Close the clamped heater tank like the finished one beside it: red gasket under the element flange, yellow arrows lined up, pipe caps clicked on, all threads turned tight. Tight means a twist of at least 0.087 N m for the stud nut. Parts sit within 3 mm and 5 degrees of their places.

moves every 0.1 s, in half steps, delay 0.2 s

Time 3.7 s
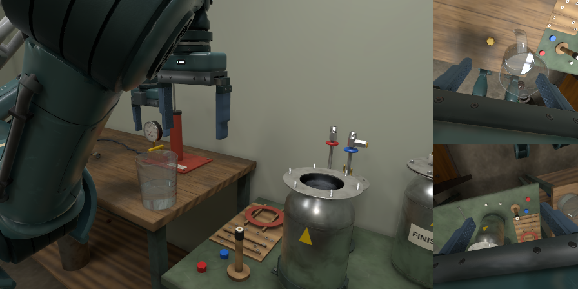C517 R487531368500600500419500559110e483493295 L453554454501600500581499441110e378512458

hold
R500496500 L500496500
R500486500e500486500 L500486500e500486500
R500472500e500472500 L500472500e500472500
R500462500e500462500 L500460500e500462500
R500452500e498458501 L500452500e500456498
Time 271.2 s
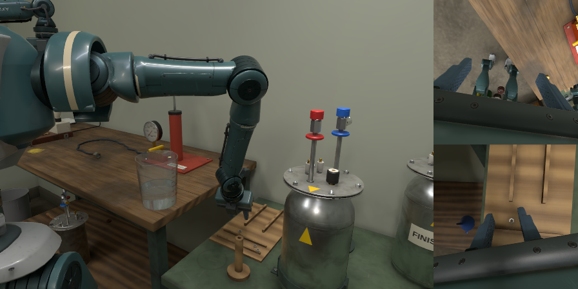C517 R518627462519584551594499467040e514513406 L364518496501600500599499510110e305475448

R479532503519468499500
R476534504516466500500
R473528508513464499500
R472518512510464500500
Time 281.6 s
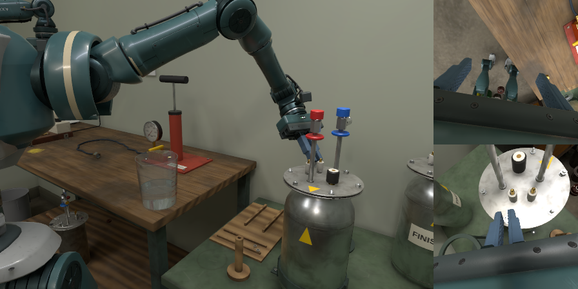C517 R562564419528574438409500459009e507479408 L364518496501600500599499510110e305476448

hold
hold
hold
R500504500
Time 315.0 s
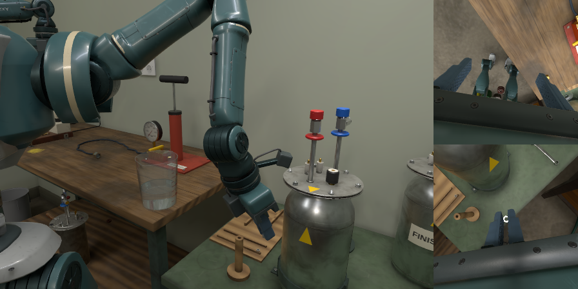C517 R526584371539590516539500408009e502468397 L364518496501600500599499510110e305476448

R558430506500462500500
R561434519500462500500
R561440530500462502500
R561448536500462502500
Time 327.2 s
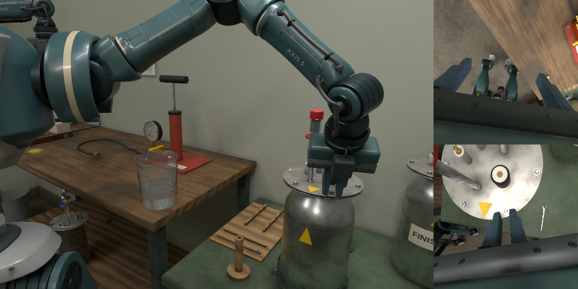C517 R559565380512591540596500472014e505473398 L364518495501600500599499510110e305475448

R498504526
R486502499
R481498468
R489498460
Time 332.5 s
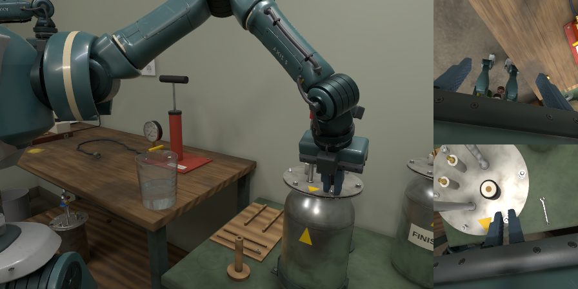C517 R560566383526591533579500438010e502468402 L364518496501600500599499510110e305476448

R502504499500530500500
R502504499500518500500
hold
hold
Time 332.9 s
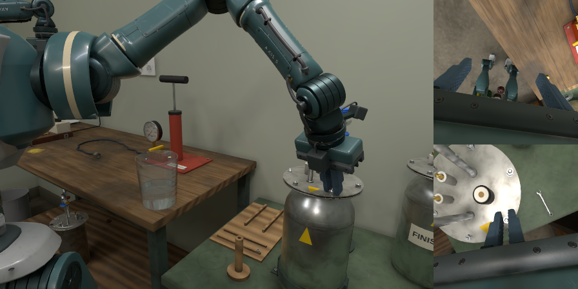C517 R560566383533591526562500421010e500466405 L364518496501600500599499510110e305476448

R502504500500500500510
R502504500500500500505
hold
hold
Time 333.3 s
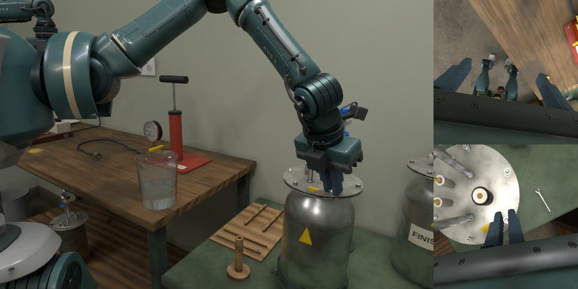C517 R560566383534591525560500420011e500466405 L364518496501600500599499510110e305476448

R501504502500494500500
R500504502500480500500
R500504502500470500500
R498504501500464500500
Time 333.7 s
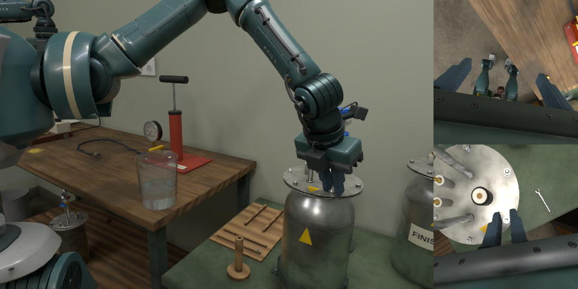C517 R560566383534591526561500421015e500466405 L364518496501600500599499510110e305476448

R498504501500462502500
R498502500500462502500
R498502500500462500500
R498502501500462500500
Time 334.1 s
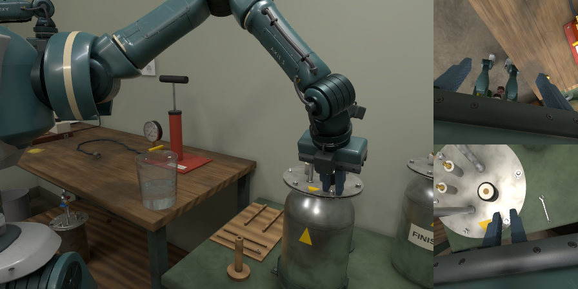C517 R560566383527591533578500438015e502469403 L364518496501600500599499510110e305476448

R498502501500464500500
R498502500500466500500
R503502505500474502500
R511502515
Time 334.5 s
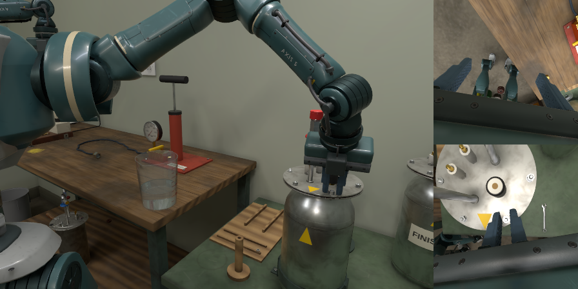C517 R560566383517591539592499462015e504471400 L364518496501600500599499510110e305476448

R508502518
R496502516
R486502497
R481500470502500500500
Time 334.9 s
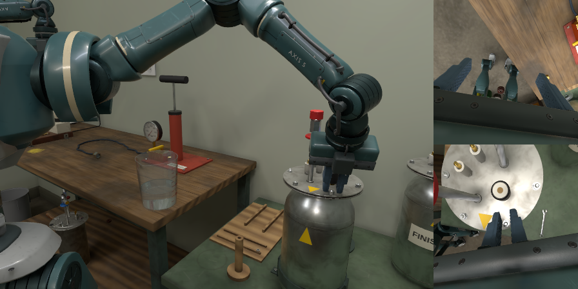C517 R561566386512591540596500472015e505473400 L364518496501600500599499510110e305476448

R491500461
R502502474500500502497
R514502501
R519502530e499498504
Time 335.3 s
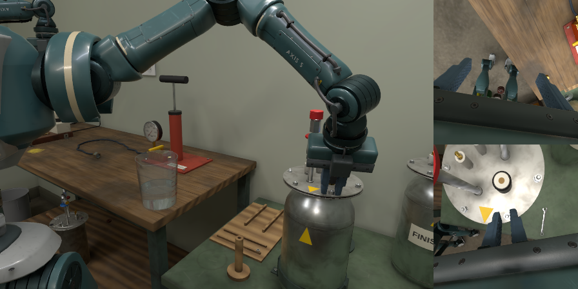C517 R558566381512591540596500472015e505473399 L364518496501600500599499510110e305476448

R512500536
R501502529
R494504507
R495502488500500498503
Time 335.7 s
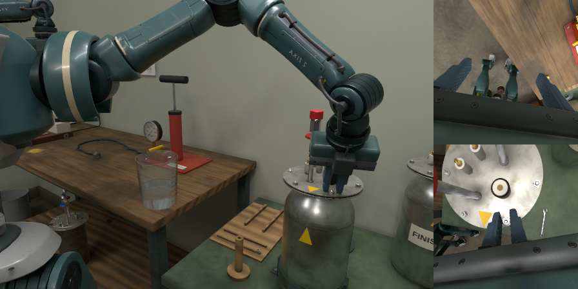C517 R560566385511591540596500473013e505473399 L363518496501600500599499510110e305475448

R499502481
hold
hold
hold
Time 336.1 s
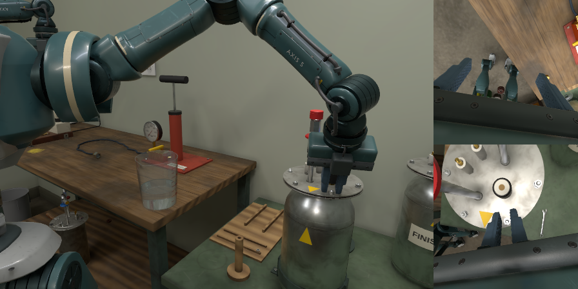C517 R560566384512591540596499472016e505472399 L364518496501600500599499510110e305475448

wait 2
R500502498500500502484
hold
R500502500500500500500
hold
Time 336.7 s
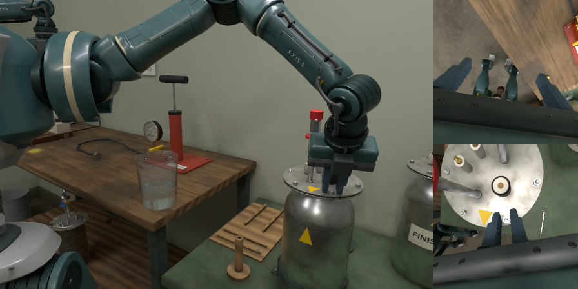C517 R560566384512591540596500472013e505473399 L364518496501600500599499510110e305475448

R502502499500510500500
R504502499500524500500
R504504499498536500500
R504504499498540500500
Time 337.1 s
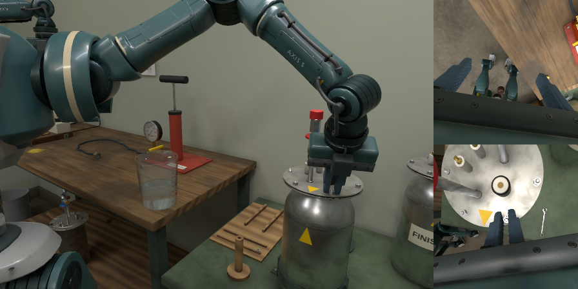C517 R559566384513591540595500470010e505472399 L364518496501600500599499510110e305475448

R504504499500540500500
R504504499500540500500
R505504497500540500500
R503504497498538500500
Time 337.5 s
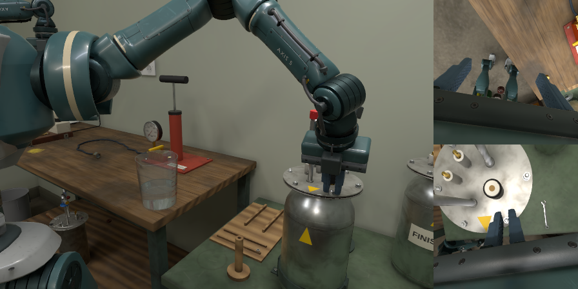C517 R560566384523591536584500446011e503470401 L364518496501600500599499510110e305475448

R503504497498528500500
R500504498500514500500
hold
hold
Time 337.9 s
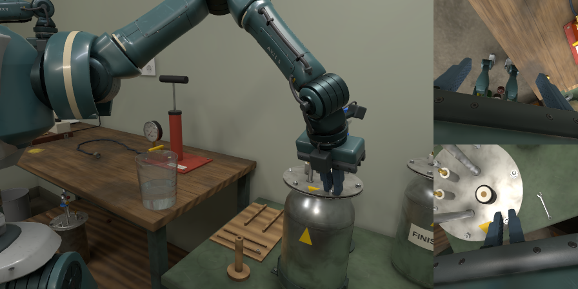C517 R560566383532590528568499427011e501467405 L364518496501600500599499510110e305475448

hold
R499504498500500502510
R499500498500500502507
R497484497500502502500
R491468496
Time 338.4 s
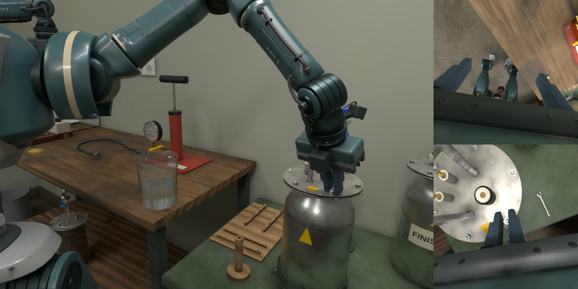C517 R561566383532590528567499426011e500467405 L364518496501600500599499510110e305475448

R467468482503498497500
R442484469506494493500
R422504466508490492500e479470452
R410520471511490490506e491486454
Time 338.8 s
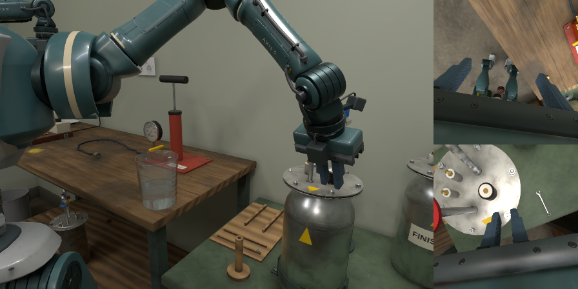C517 R557561381532590529567499426017e498463405 L364518496501600500599499510110e305475448

R408536487513492489500e509510480
R416546508513496489509e516518484
R431554536511504488500e514514477
R446556559509510490504
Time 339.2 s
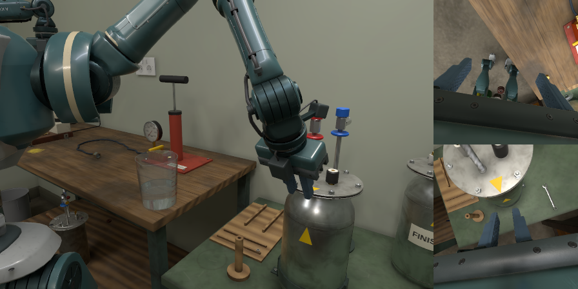C517 R539565375537585537571500430023e496461397 L364518496501600500599499510110e305476448

R465558574506516493500
R480558582503520495503
R489556586500524498500
R498556584498526501503
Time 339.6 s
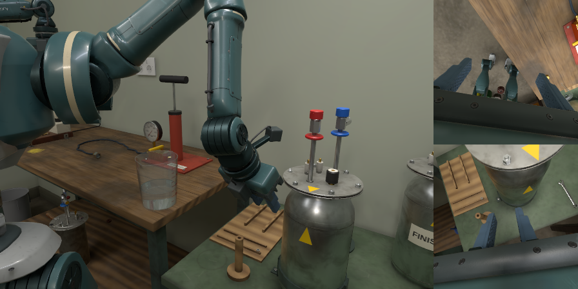C517 R527577386546579540566500425033e499464393 L364518496501600500599499510110e305475448

R504556581495530503500
R509558581494532507500
R513560580496534509500
R517564574495534511500
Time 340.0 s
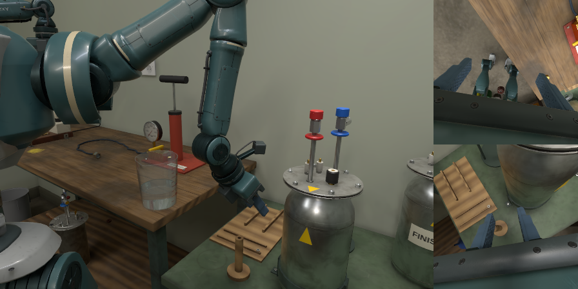C517 R525590405552580530550499414039e504471397 L364518496501600500599499510110e305475448

R516570568495534513500
R517576564497534514500
R515584555497534514500
R511590546497532512500
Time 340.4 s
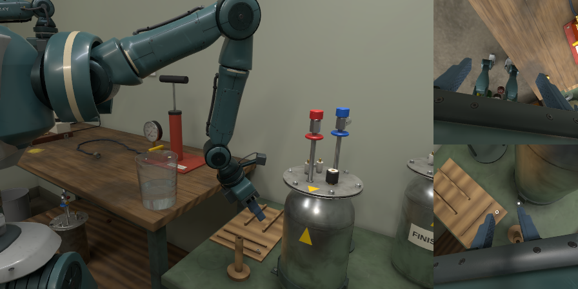C517 R528604422550585514528499404039e509483404 L364518496501600500599499510110e305475448

R508594533500526508500
R505590520500522506500
R502570509500514502500
R501548504500508500500
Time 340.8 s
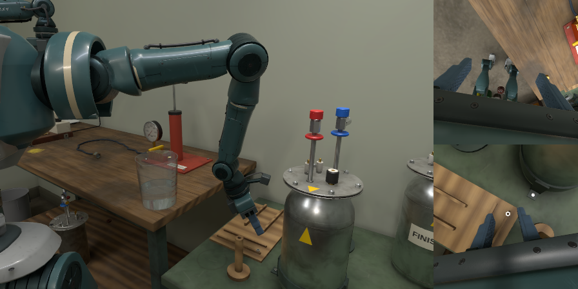C517 R530623433544590502505500400039e514504406 L364518496501600500599499510110e305476448

R500524502
hold
hold
hold
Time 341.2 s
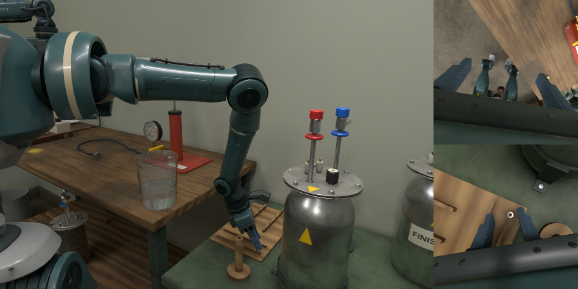C517 R531635434542591498497500400039e515517404 L364518496501600500599499510110e305476448

hold
R503502497500500500492
R506504493500502500483
R508508494
R506510493500500500492
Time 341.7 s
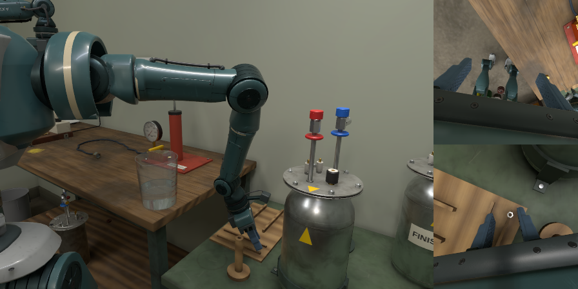C517 R531635434543590499497500400034e515517404 L364518496501600500599499510110e305476448

R503514495
R503516497
hold
hold
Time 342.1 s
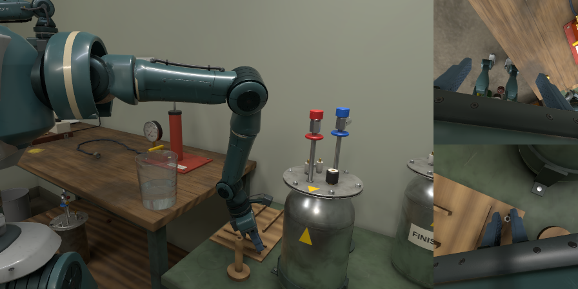C517 R532637432543590498497500400017e514518404 L364518496501600500599499510110e305476448

R500500500
R500500500500500500483
hold
hold
hold
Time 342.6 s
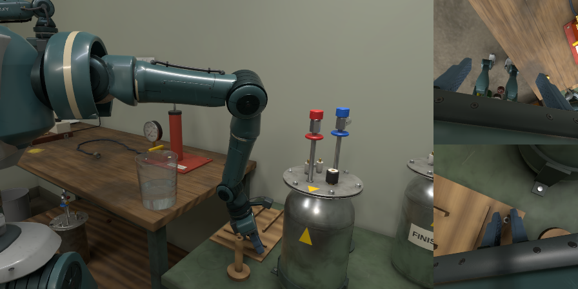C517 R532638432543590498497500400015e514520404 L364518496501600500599499510110e305476448

hold
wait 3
R500482500500502500500
R500464500500508500500
R502446499500518500500
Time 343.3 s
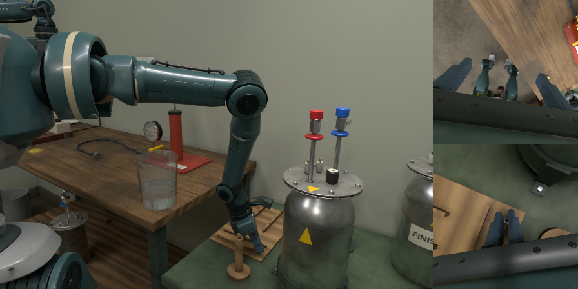C517 R532638432543590498497500400009e514520404 L364518496501600500599499510110e305476448

R503434497500528500500
R505424497500534500500
R505416495500538500500
R507412496500538500500
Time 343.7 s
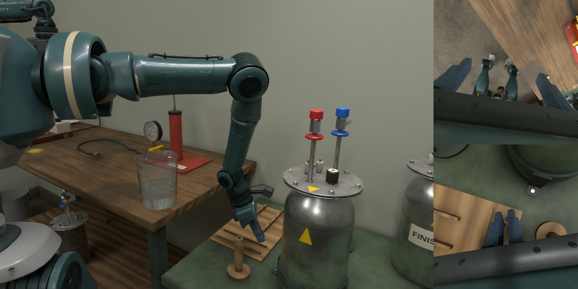C517 R533627432542590493484500401009e514509405 L364518496501600500599499510110e305476448

R508414494500538500500
R510416492498538500500
R512416493498538500500
R510420492500540500500
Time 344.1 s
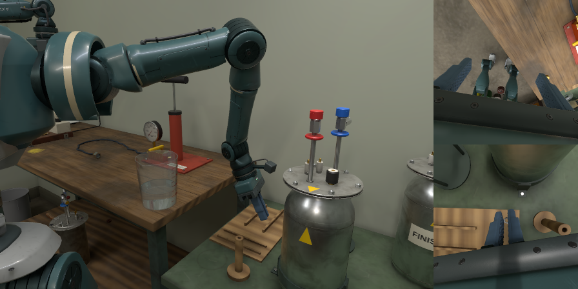C517 R534608431539591482457501410009e512492406 L364518496501600500599499510110e305476448

R510424492500540500500
R510428492500538500500
R510432492500538500500
R511434490498538500500
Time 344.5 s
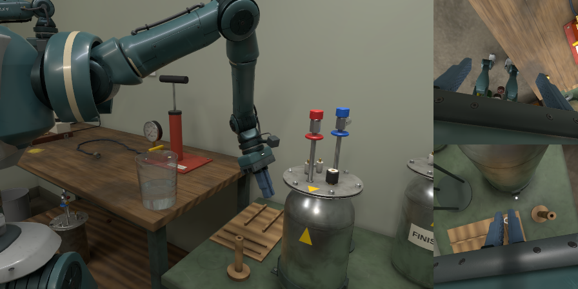C517 R536591429532591472433501426009e507479405 L364518496501600500599499510110e305476448

R511438488498538500500
R509440488500538500500
R510442484500538500500
R511446482498538500500
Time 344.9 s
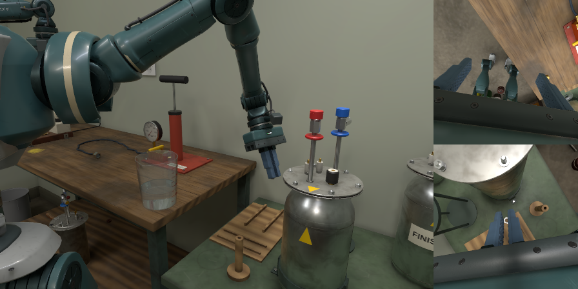C517 R538576428522591464415500448009e504472401 L364518496501600500599499510110e305476448

R514450477498538500500
R517456465500538498500
R517462455500538498500
R519480449498538500500e496494491
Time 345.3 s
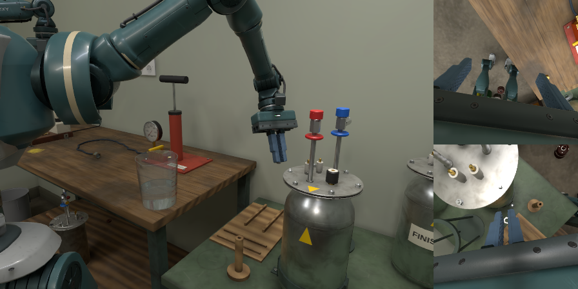C517 R541564424511590459403500474009e502468398 L364518496501600500599499510110e305476448

R519500449498534500500
R511518464500526500500
R504522483500518500500
R501514494
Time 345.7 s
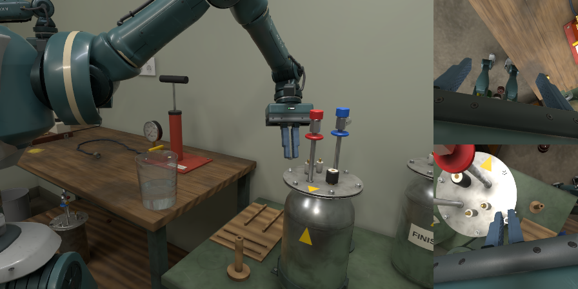C517 R545559413499590457400500502009e501466395 L364518496501600500599499510110e305475448

hold
hold
R500500500500500500500
hold
